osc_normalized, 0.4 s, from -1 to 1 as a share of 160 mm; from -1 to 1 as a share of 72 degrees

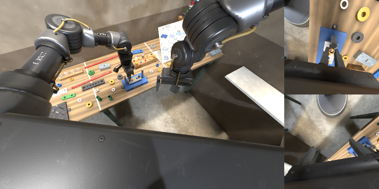R 375 -96 298, 0 0 -100, 0 100 0, 110. L 581 166 103, 0 0 -100, 82 57 0, 18. Base. Camera 115 8 697, 48 6 -88, 12 -99 0

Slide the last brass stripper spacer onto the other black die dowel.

[0.000, 0.000, 0.000, 0.000, 0.000, 0.000, -1.00, -0.003, -0.003, -0.056, 0.000, 0.000, 0.000, 0.99, 0.000, 0.000, 0.000]
